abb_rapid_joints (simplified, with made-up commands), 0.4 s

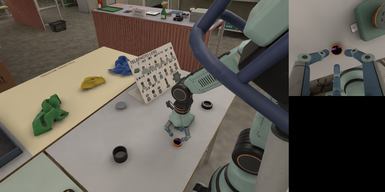R joints -1 -14 140 -1 44 146, 243 5 68, 0 0 -100, -81 -59 1, 46, tips 0 -31 146, 27 16 146, -27 15 145. Torso joints 224. Base. Camera 38 500 701, 49 -62 -62, -80 -60 -4
MoveAbsJ [-1.3,-13.7,140.1,-0.7,43.9,145.6], v10, fine, tool0;
g_MoveTo 46.3;
Set_thumb [0.0,-31.4,145.9];
Set_index [27.1,15.6,145.7];
Set_middle [-26.8,15.3,145.5];
Set_torso [223.6];
Set_base [0.0,0.0,0.0];

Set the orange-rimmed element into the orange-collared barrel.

MoveAbsJ [-1.3,-10.5,142.2,-0.4,38.5,135.6], v80, fine, tool0;
g_MoveTo 55.4;
Set_thumb [0.0,-35.5,146.9];
Set_index [31.1,17.4,147.0];
Set_middle [-30.8,18.1,146.8];
